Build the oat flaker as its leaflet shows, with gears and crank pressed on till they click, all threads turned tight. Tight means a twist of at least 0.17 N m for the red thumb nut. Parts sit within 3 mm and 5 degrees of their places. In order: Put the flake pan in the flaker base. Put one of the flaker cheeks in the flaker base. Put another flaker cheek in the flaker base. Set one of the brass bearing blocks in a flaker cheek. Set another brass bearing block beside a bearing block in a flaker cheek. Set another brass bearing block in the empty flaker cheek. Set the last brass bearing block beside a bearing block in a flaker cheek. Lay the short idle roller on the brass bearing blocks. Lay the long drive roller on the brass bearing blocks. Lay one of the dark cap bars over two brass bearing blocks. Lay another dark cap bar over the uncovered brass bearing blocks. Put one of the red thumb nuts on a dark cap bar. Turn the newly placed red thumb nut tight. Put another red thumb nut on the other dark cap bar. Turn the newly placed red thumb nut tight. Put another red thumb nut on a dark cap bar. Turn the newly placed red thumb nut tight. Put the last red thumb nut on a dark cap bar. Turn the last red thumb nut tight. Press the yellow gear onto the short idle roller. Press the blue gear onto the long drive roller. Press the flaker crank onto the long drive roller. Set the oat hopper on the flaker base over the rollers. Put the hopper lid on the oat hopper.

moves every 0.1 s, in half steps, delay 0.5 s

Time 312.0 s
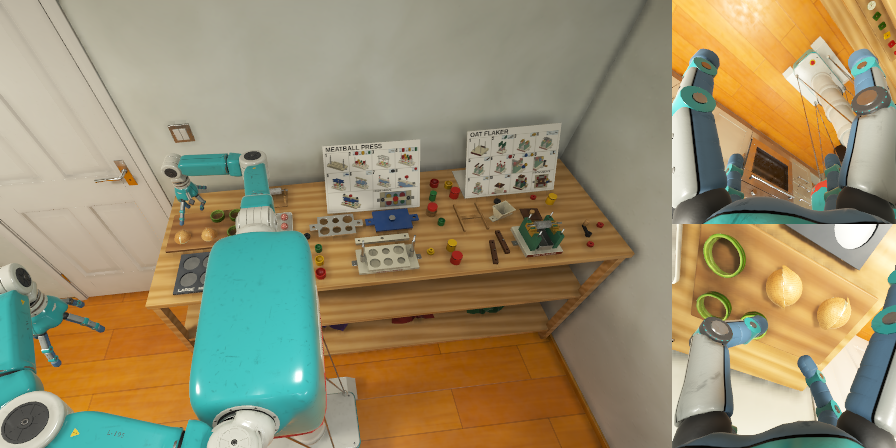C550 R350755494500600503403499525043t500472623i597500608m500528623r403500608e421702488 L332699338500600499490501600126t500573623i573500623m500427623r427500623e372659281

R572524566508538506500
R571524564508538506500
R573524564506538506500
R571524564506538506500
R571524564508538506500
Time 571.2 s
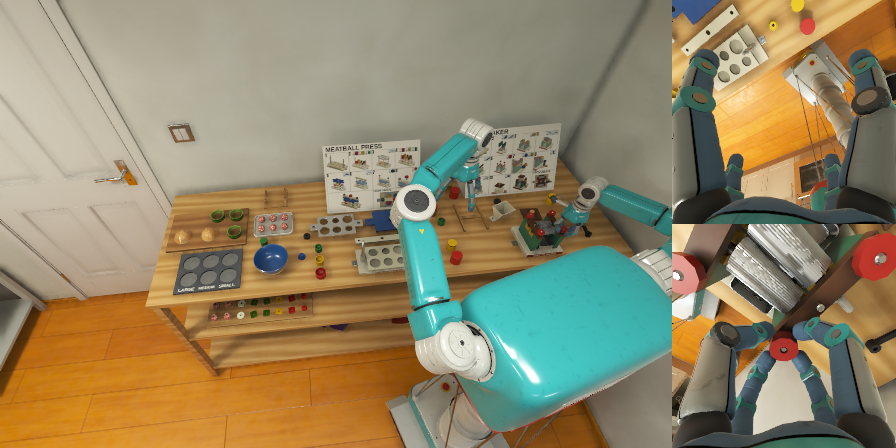C550 R705772467498600501599502514029t500479623i520500623m500521623r479500623e744707406 L584699448500600500594500534126t500573623i573500623m500427623r427500623e538659394

R502496500502382500500
R500496498500382498500
R498494498502384498500
R500494498502384500500
R500496500500382500500
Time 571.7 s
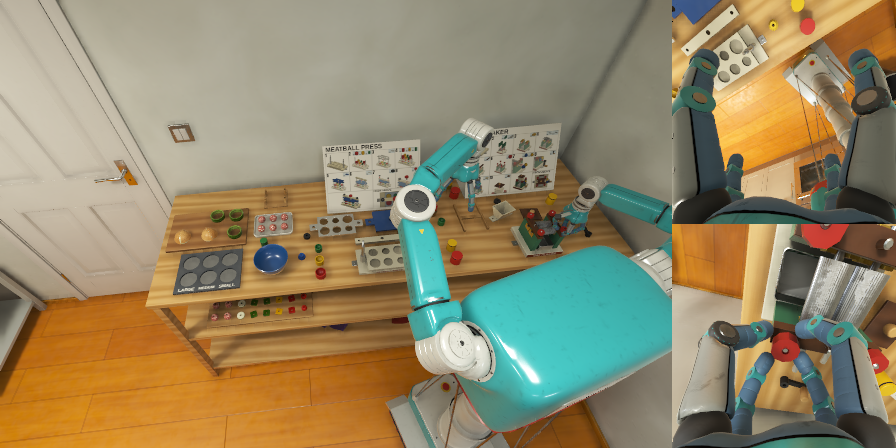C550 R704772467498600501532500595031t500478623i522500623m500522623r478500623e744705407 L584699448500600500594500534126t500573623i573500623m500427623r427500623e538659394

R500498500500382498500
R500498498502384498500
R500498498502384500500
R502496498500382500500
R502496498502382498500
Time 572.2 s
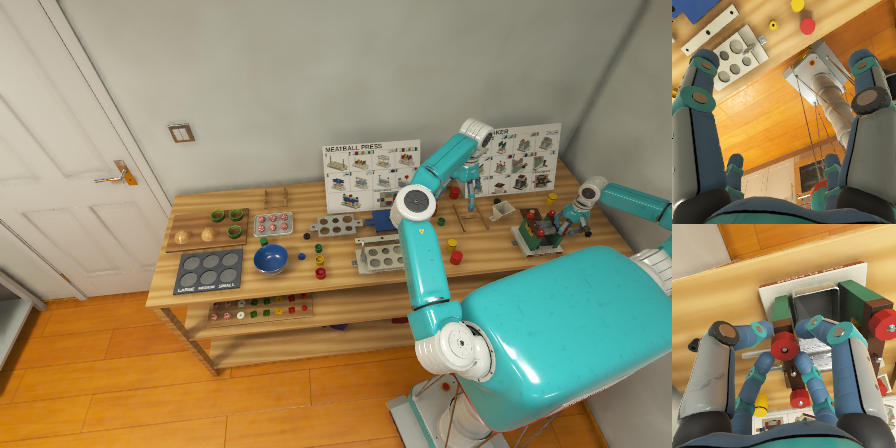C550 R704772467498600501430498571031t500478623i522500623m500522623r478500623e744702407 L584699448500600500594500534126t500573623i573500623m500427623r427500623e538659394

R500498500502382498500
R500498500500384500500
R500498498500384500500
R502498498502382500500
R500496498502382498500
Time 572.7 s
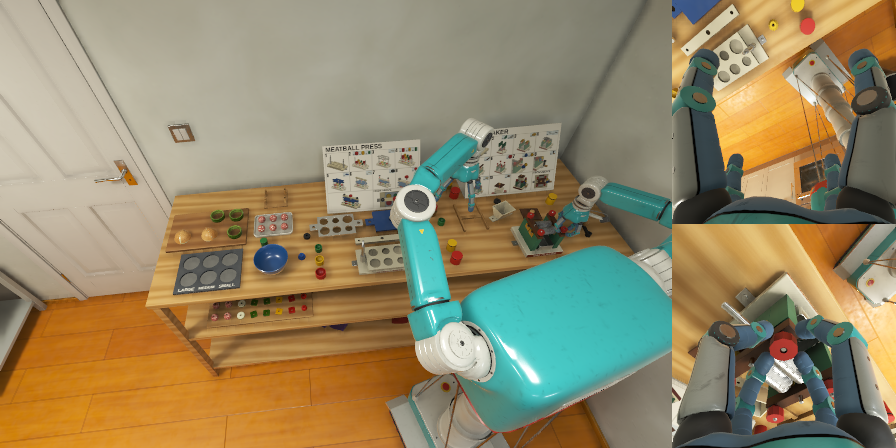C550 R704772467498600501405498469031t500478623i522500623m500522623r478500623e744700408 L584699448500600500594500534126t500573623i573500623m500427623r427500623e538659394

R500496498502384498500
R500498498502392500500
R500498498500432500500
R502496498500474500500
hold
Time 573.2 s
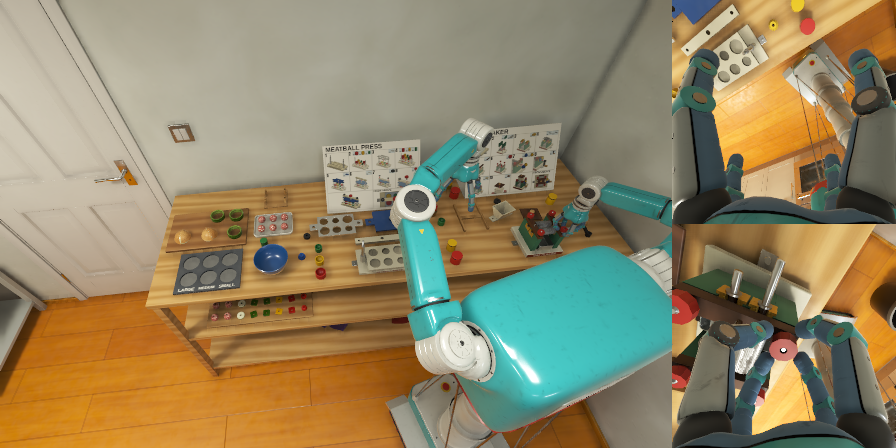C550 R704772467498600501484501401031t500478623i522500623m500522623r478500623e744699408 L584699448500600500594500534126t500573623i573500623m500427623r427500623e538659394

hold
R500498500t500504500i496500500m500495500r504500500
R500498500500502500500t500505500i495500500m500494500r505500500
Rt500505500i495500500
R500498498500504500500t500505500i495500500m500494500r505500500
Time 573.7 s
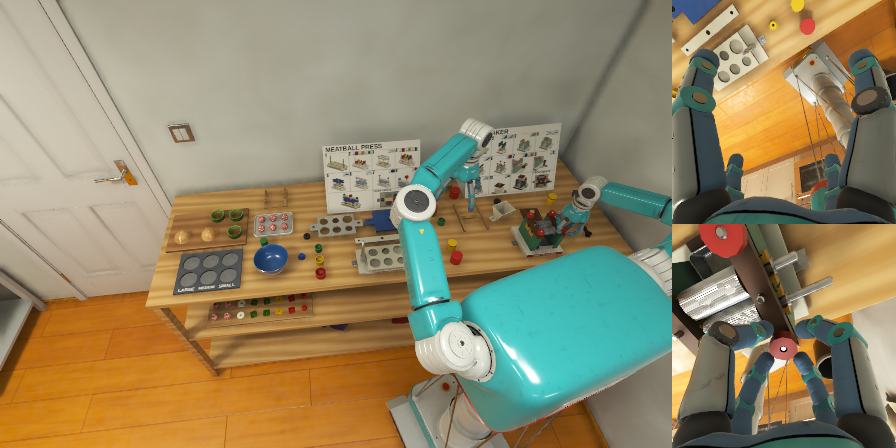C550 R704772467498600501547502412031t500478623i522500623m500522623r478500623e744698409 L584699448500600500594500534126t500573623i573500623m500427623r427500623e538659394

R500498498500512500500t500501500i495500500m500499499r505500500
R500498498500528500500t500502499i498500499m500496498r502500499
R500498498500564500500t500510495i487500493m500485492r513500493
R502498498500598500500t500518490i476500485m500474485r524500485
R502496498500614502500t500522486i470500479m500469479r529500480
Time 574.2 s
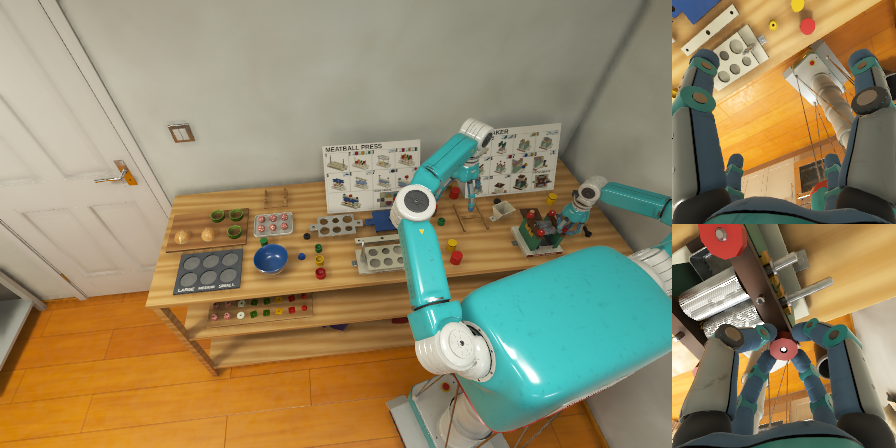C550 R704772468498600501546502411023t500482624i518500623m500518624r481500623e744698409 L584699448500600500594500534126t500573623i573500623m500427623r427500623e538659394

R500496498500618502500
R500496498498618502500i472500481e500500500
R500496498498618502500
R500496498498620500500
R500494498500620500500
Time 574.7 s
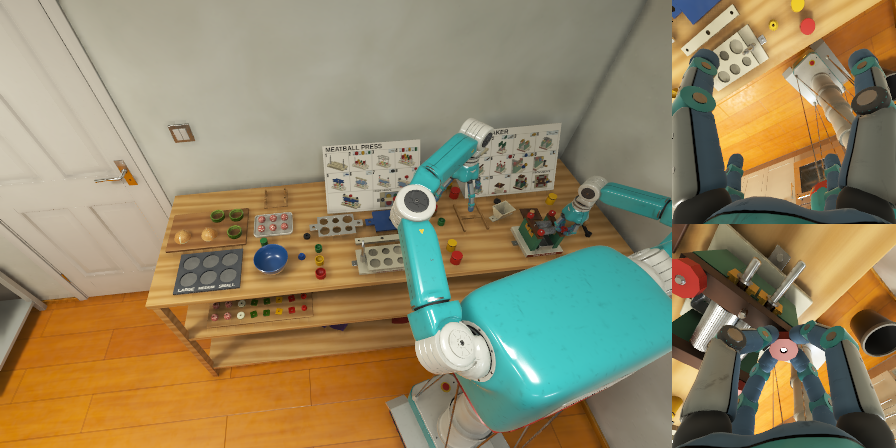C550 R704772467498600501490501400018t500484623i515500622m500515623r484500622e744699409 L584699448500600500594500534126t500573623i573500623m500427623r427500623e538659394

R500494498500618500500
R500496498498618502500
R502496498500620502500
R502496498500620500500
R500496498498618500500
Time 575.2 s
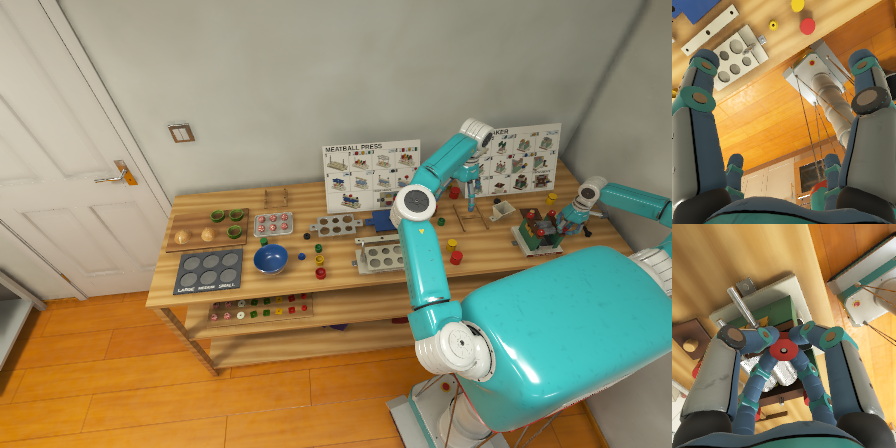C550 R704772467498600501406499465017t500485622i515500622m500515623r485500622e744700408 L584699448500600500594500534126t500573623i573500623m500427623r427500623e538659394

R502496498498618502500
R502496498500618502500e502500498
R502496498500618500500
R502496498500620500500
R502496498500620502500
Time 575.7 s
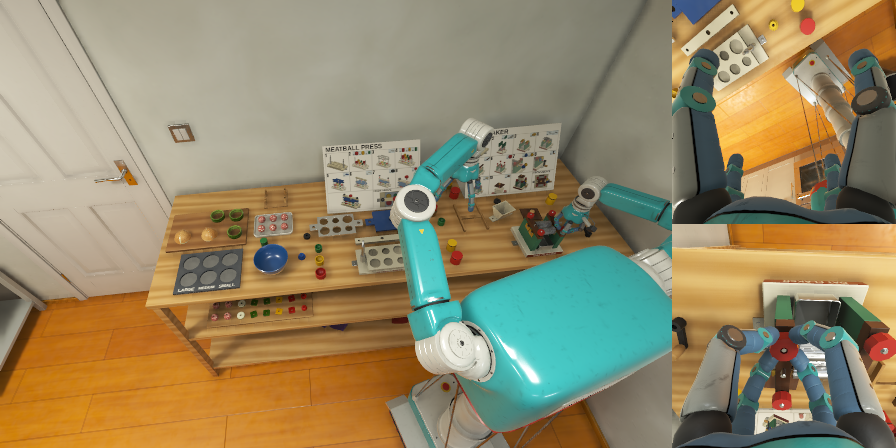C550 R704772467498600501428498569017t500485622i515500622m500515623r485500622e744702408 L584699448500600500594500534126t500573623i573500623m500427623r427500623e538659394

R502496498500618502500
R502496498498618500500
R502496498498620500500
R502496498500620502500
R502496498500618502500
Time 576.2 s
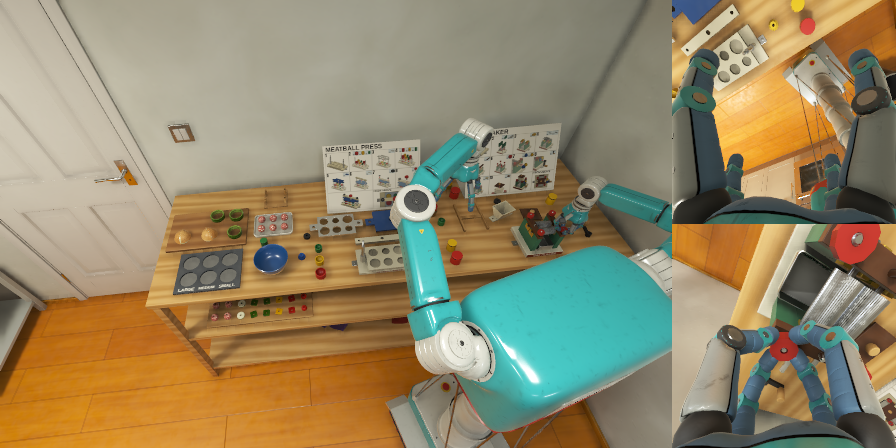C550 R704772468498600501530499595017t500485622i515500622m500515623r485500622e744704407 L584699448500600500594500534126t500573623i573500623m500427623r427500623e538659394

R502496498500618500500
R502496498498618500500e500506498
R502496498500610500500
R502496498500570500500
hold
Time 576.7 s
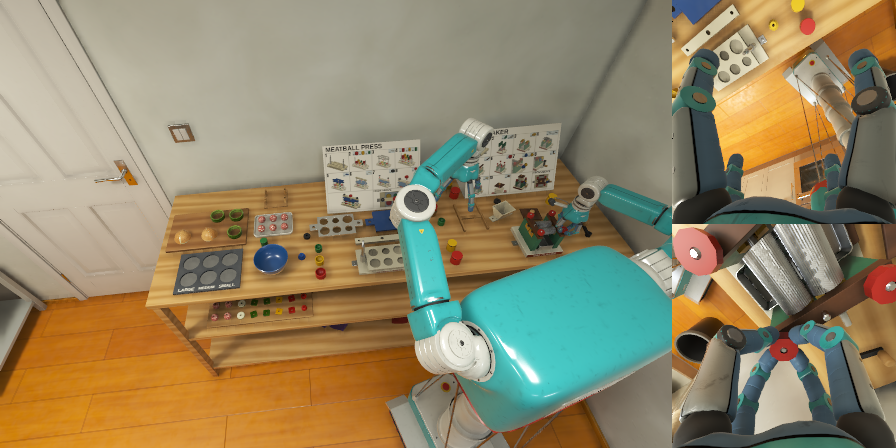C550 R704772468498600501599502515017t500485622i515500622m500515623r485500622e744707406 L584699448500600500594500534126t500573623i573500623m500427623r427500623e538659394

R502496498500504500500
hold
Rt500516491i478500486m500477486r522500487
Rt500506497i492500496m500492496r508500496
R502496498500496500500t500499500i501500500m500501500r499500500
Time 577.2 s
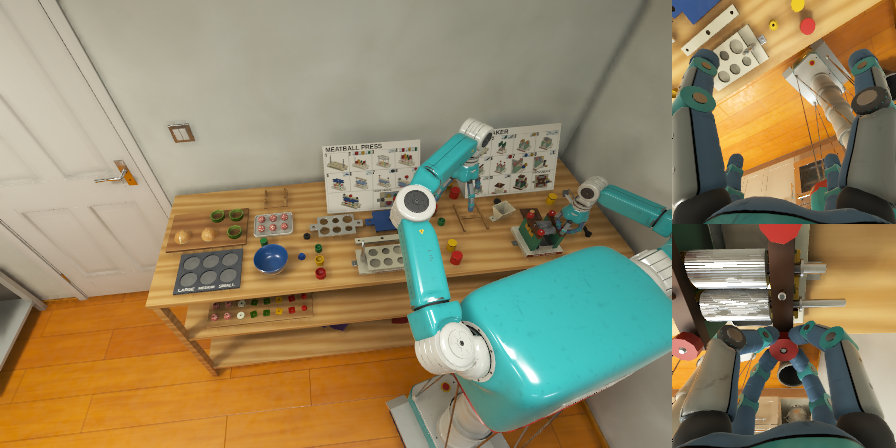C550 R704772468498600501576502435017t500485622i515500622m500515623r485500622e743709406 L584699448500600500594500534126t500573623i573500623m500427623r427500623e538659394

R500496498500482500500t500498500i502500500m500502500r498500500
R500496498500462500500t500497500i503500500m500503500r497500500
R500498498502428500500t500497500i504500500m500504500r497500500
R500498498502398500500t500497500r497500500
R500496498500386500500i502500500
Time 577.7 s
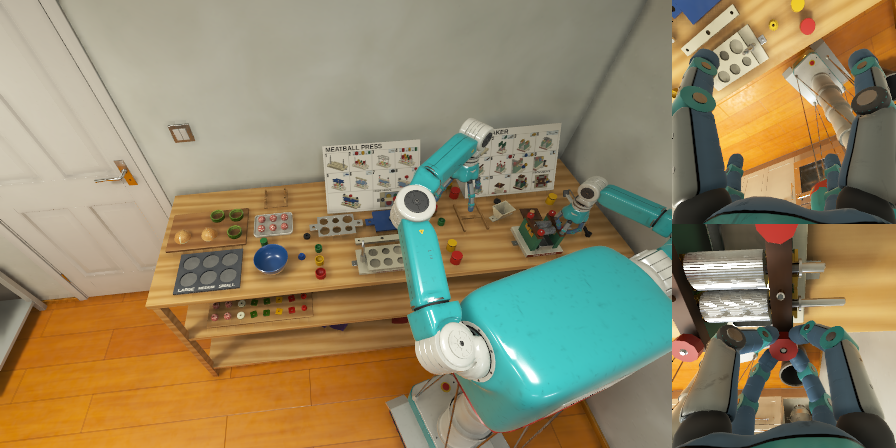C550 R704772468498600501575502434018t500484623i516500622m500516623r484500622e743709406 L584699448500600500594500534126t500573623i573500623m500427623r427500623e538659394

R500496498500384500500i502500500m500502500
R502498498502382500500t500499500m500502500r498500500
R500498498502382500500t500499500i502500500
R500496498500382498500t500499500
R500498498500382498500t500499500
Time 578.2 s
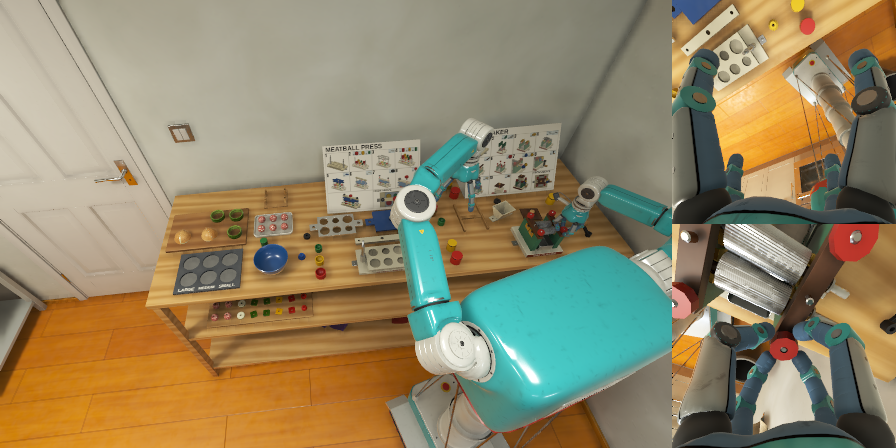C550 R704772467498600501600502491028t500479623i520500623m500520623r480500623e744708406 L584699448500600500594500534126t500573623i573500623m500427623r427500623e538659394

R500498500502382500500
R502498500502382500500
R502496498500384500500
R500496498500384498500
R500498500502382498500
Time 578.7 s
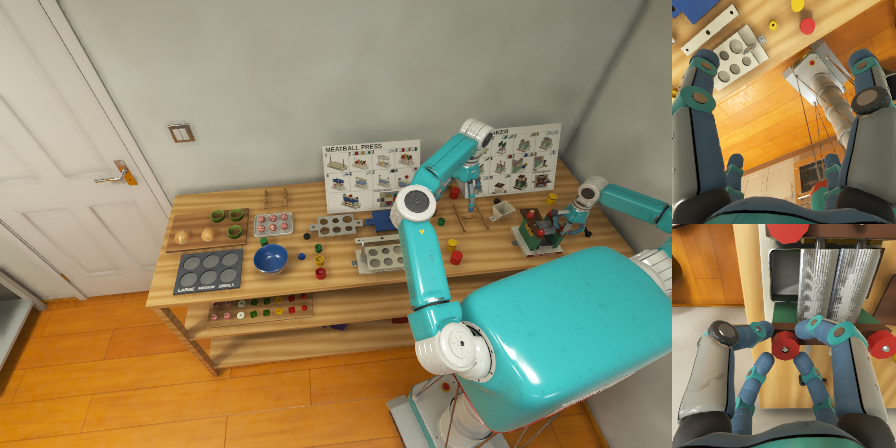C550 R704772467498600501553500585031t500478623i522500623m500522623r478500623e744705407 L584699448500600500594500534126t500573623i573500623m500427623r427500623e538659394

R500498500502382500500
R500496498500382500500
R502496498500382498500
R502498498502382498500
R500498498502384500500
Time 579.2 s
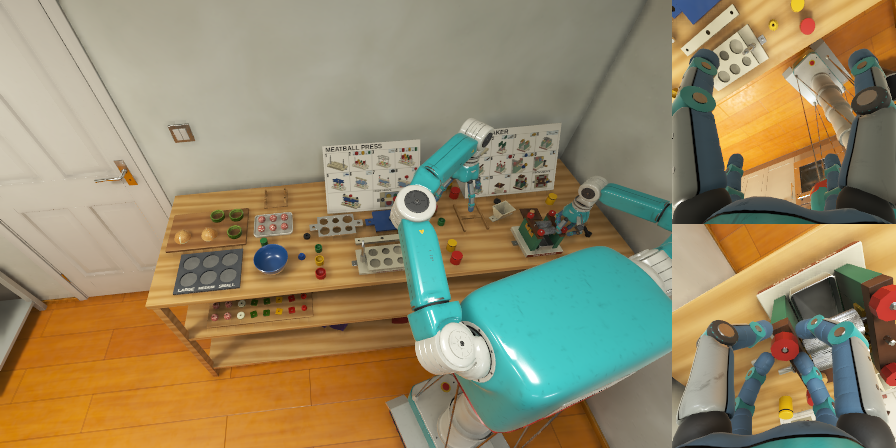C550 R704772467498600501448498586032t500477623i523500623m500522623r478500623e744703408 L584699448500600500594500534126t500573623i573500623m500427623r427500623e538659394

R500496498500384500500
R500496500500382498500
R500498500502382498500
R500498498502382500500
R500498498502382500500
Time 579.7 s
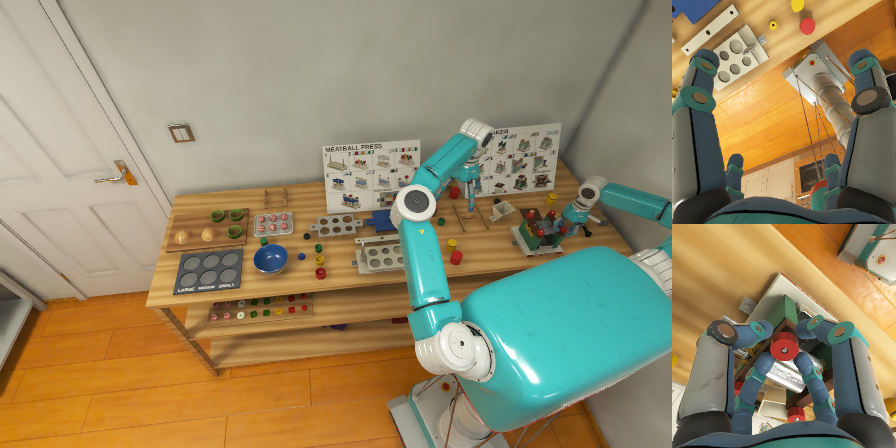C550 R704772467498600501400498492032t500477623i523500623m500522623r478500623e744701408 L584699448500600500594500534126t500573623i573500623m500427623r427500623e538659394

R500498498502382500500
R500496498500382498500
R502496498500392498500
R502498500500432500500
hold
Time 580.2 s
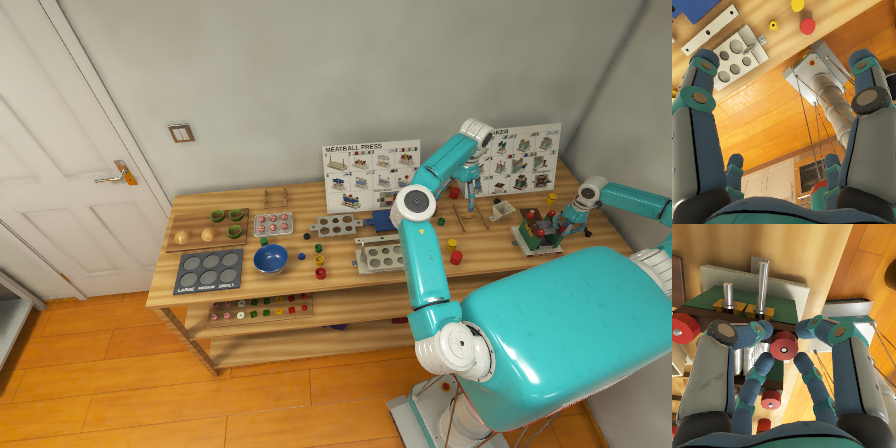C550 R704772467498600501463500407032t500477623i523500623m500522623r478500623e744699408 L584699448500600500594500534126t500573623i573500623m500427623r427500623e538659394

hold
R500496498502500500500
hold
R500498498500500500500
Rt500504500i497500500m500496500r503500500
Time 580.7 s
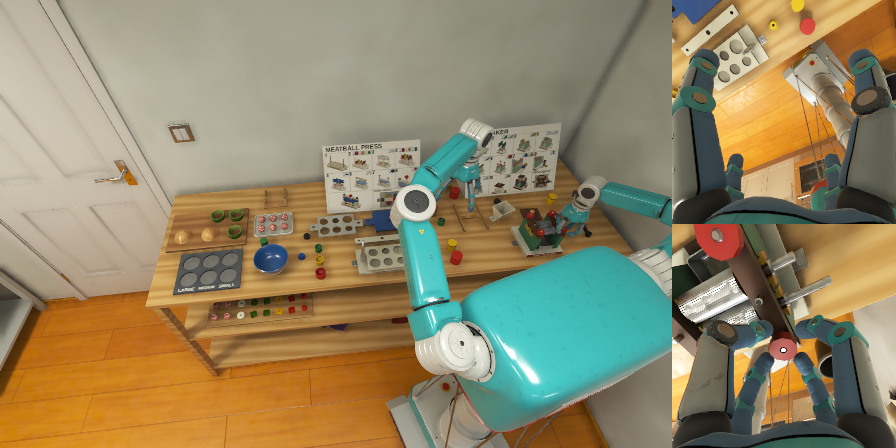C550 R704772468498600501545501411032t500477623i523500623m500522623r478500623e744698409 L584699448500600500594500534126t500573623i573500623m500427623r427500623e538659394

Ri496500500m500495500r504500500
Rt500505500
R502496498500502500500t500505500i496500500m500495500r504500500
R502496498500504500500t500504500i496500500m500495500r504500500
R500498498500512500500t500499500i496500500m500499500r504500500
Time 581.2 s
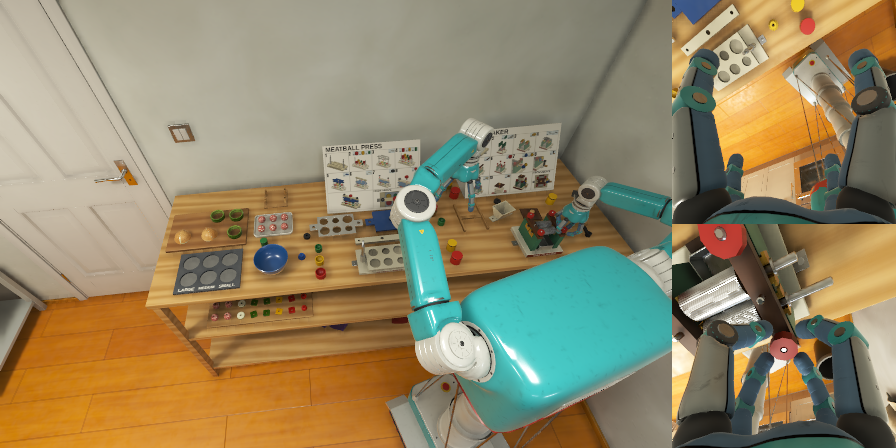C550 R704772467498600501546502411032t500478623i523500623m500522623r478500623e744698409 L584699448500600500594500534126t500573623i573500623m500427623r427500623e538659394

R500498498500528500500t500502499i499500500m500497499r501500500
R502498498500564500500t500510495i488500494m500486493r512500494
R502498498500598502500t500519490i477500486m500475485r523500486
R500498498500614502500t500523486i470500479m500468478r530500479e500500500
R500496500498618500500i472500481m500470479r529500480
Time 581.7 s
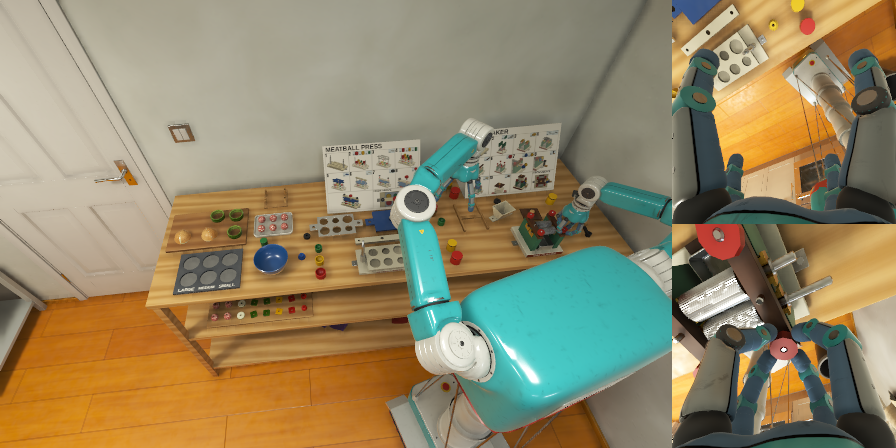C550 R704772467498600501544502410022t500482624i518500623m500518624r482500623e744698409 L584699448500600500594500534126t500573623i573500623m500427623r427500623e538659394

R500496498498618500500r528500481
R500496498500618502500i473500482
R500496498500618502500
R500496498500618500500
R500496498498618500500
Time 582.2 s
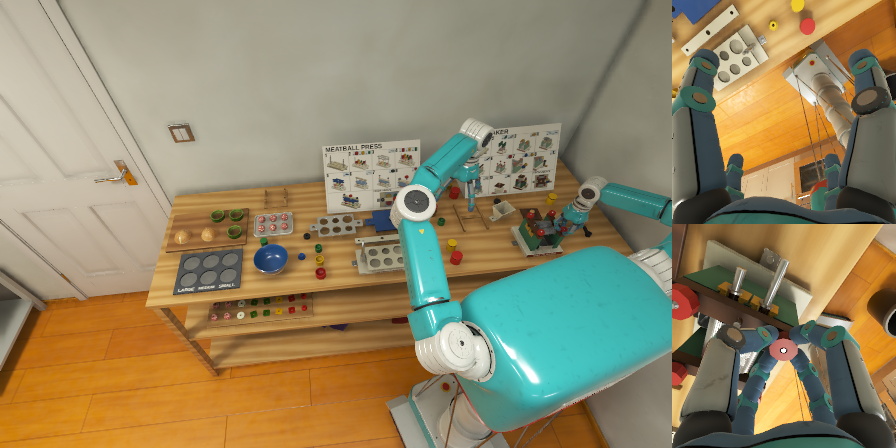C550 R704772467498600501468500405018t500484623i516500622m500515623r484500622e744699408 L584699448500600500594500534126t500573623i573500623m500427623r427500623e538659394

R502496498498618502500
R502496498500618502500
R502496498500618500500
R502496498498618500500
R502496498498618502500e498502502
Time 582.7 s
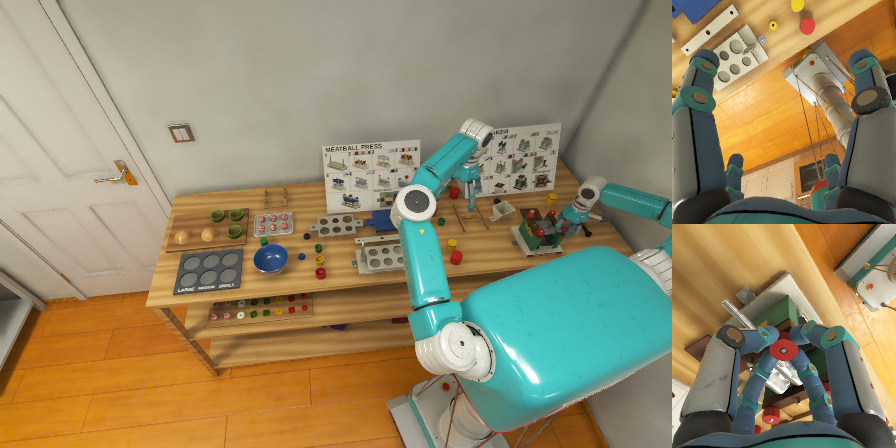C550 R704772467498600501401499486018t500484622i515500622m500515623r484500622e744700408 L584699448500600500594500534126t500573623i573500623m500427623r427500623e538659394

R502496498500618502500
R502496498500618500500
R502496498500620500500
R502496498500620502500
R502496498500618502500
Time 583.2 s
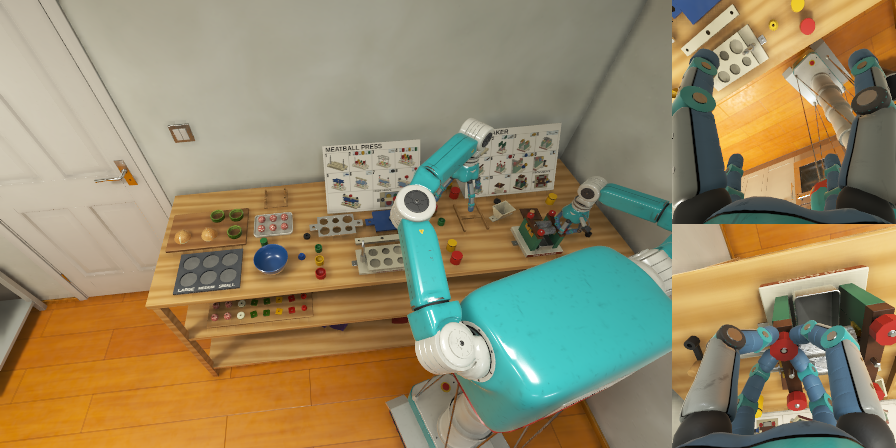C550 R704772468498600501444498583018t500484622i516500622m500516623r484500622e744703408 L584699448500600500594500534126t500573623i573500623m500427623r427500623e538659394

R502496498498618500500
R502496498498618500500
R502496498500618502500
R502496498500618502500
R502496498500618500500e500506498
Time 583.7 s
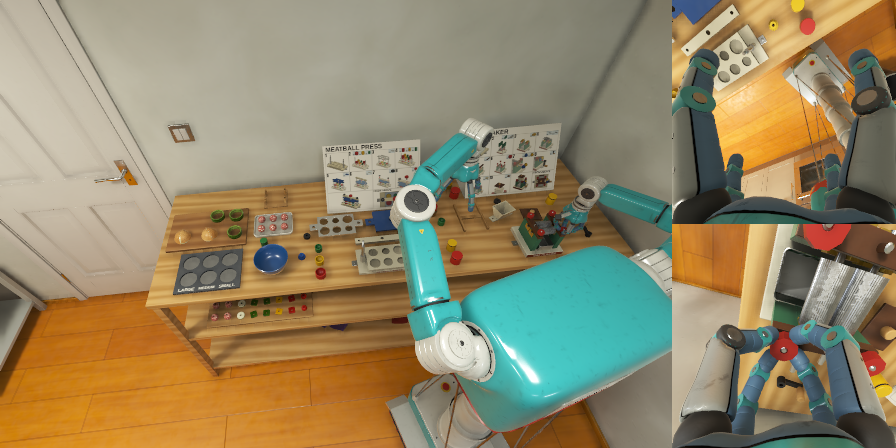C550 R704772468498600501549500587018t500484622i516500622m500516623r484500622e744704407 L584699448500600500594500534126t500573623i573500623m500427623r427500623e538659394

R500496498500618500500
R500496498500610500500
R502496498500570500500
hold
R500496498500504500500
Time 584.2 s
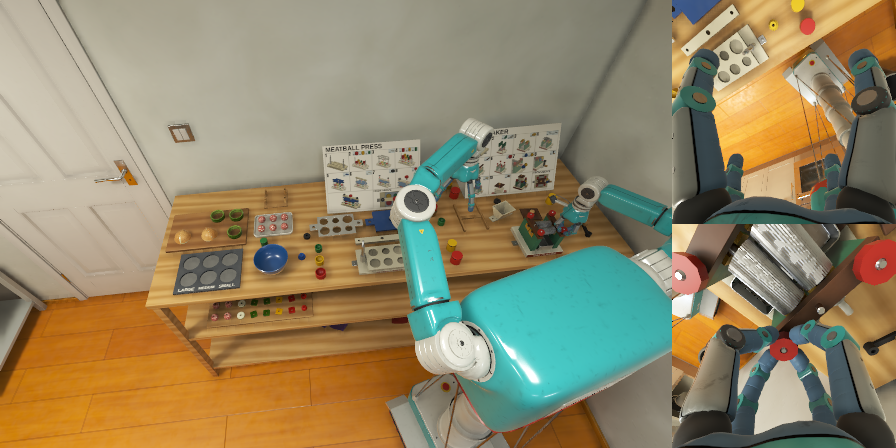C550 R704772468498600501600502495018t500484622i516500622m500515623r484500622e744708406 L584699448500600500594500534126t500573623i573500623m500427623r427500623e538659394

hold
Rt500516491i479500487m500477486r522500487
Rt500506497i492500496m500491496r508500496
R502496498500496500500t500499500i501500500m500501500r499500500
R502496498500482500500t500498500i502500500m500502500r498500500
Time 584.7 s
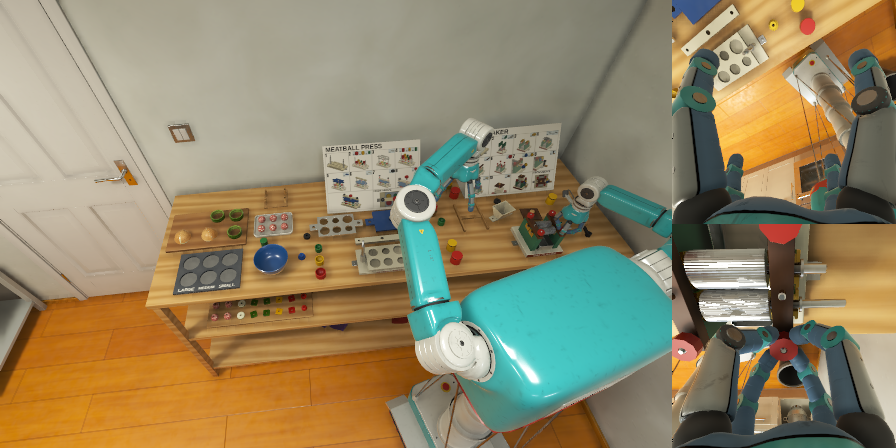C550 R704772468498600501577502436018t500484622i516500622m500515623r484500622e743710406 L584699448500600500594500534126t500573623i573500623m500427623r427500623e538659394

R500496498500462500500t500497500i503500500m500503500r497500500
R500498498500428500500t500497500i504500500m500504500r497500500
R500498498502400500500t500496500i505500500m500505500r495500500
R500498498502386500500
R500496498500382500500i503500501m500503500r497500501
R500496498500384500500t500499500
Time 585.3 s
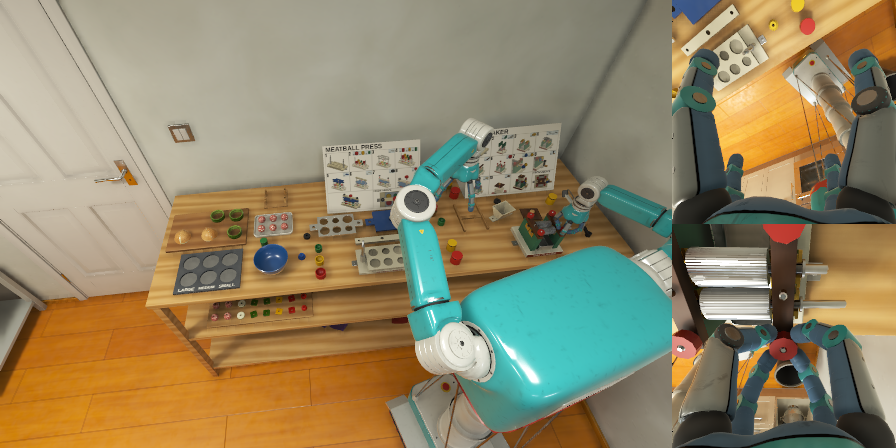C550 R704772468498600501580502440022t500482623i518500622m500517623r482500623e743709406 L584699448500600500594500534126t500573623i573500623m500427623r427500623e538659394

R502498500502384500500t500499500
R502498498502382500500m500501500
R500496498502382498500
R500496500502382498500
R500498500500384498500
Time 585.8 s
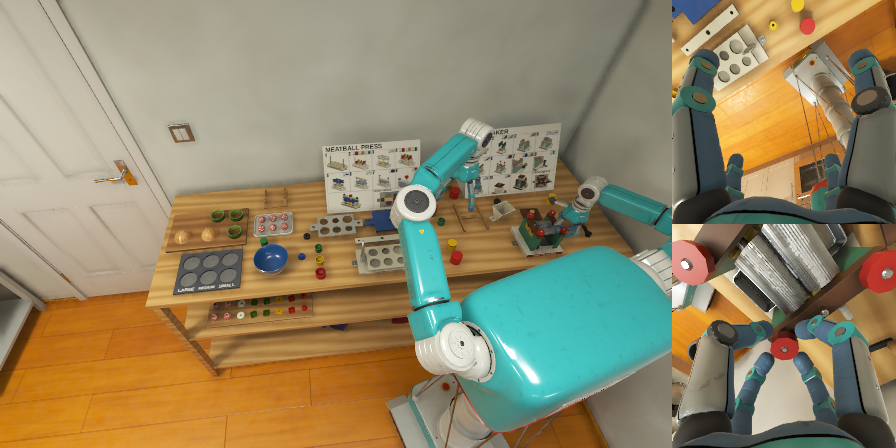C550 R704772467498600501597502526031t500478623i522500622m500522623r477500623e744707407 L584699448500600500594500534126t500573623i573500623m500427623r427500623e538659394

R500498498500384500500
R500498498500382500500
R500496498502382498500
R500496500502384500500
R500498498500384500500
